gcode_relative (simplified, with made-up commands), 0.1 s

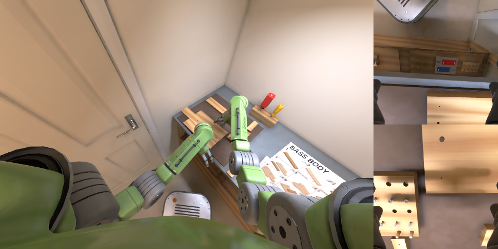R 573 -221 79, 0 0 -100, 68 73 0, 126, tips 18 -87 139, 18 87 139, -18 87 138, -18 -87 139. L 383 -42 76, 0 0 -100, 68 73 0, 126, tips 19 87 138, 18 -87 139, -18 -87 138, -18 87 138. Base. Camera 100 4 811, 55 5 -83, 10 -100 0

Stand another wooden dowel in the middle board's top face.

T1 G91 G1 X0.7 Y0.3 Z-0.4
T2 G91 G1 X0.7 Y0.3 Z-0.3
